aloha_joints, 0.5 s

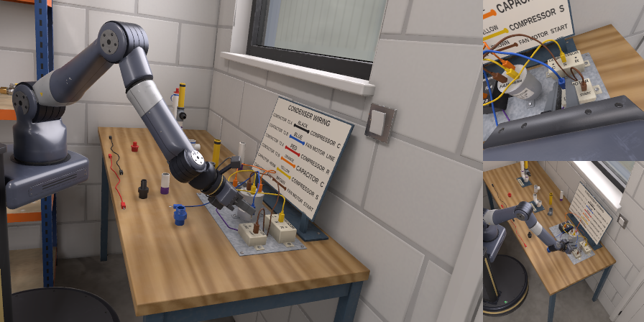R joints 95 62 74 89 38 -122, 140 -651 85, 57 -60 -57, -72 -69 0, 11. Torso joints 500. Base. Camera -786 -927 517, 90 31 -30, 36 -93 12
[1.660, 1.077, 1.291, 1.557, 0.664, -2.131, 0.10, 0.500, 0.000, 0.000, 0.000]

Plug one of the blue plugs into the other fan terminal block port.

[1.660, 1.133, 1.276, 1.611, 0.664, -2.200, 0.00, 0.500, 0.000, 0.000, 0.000]
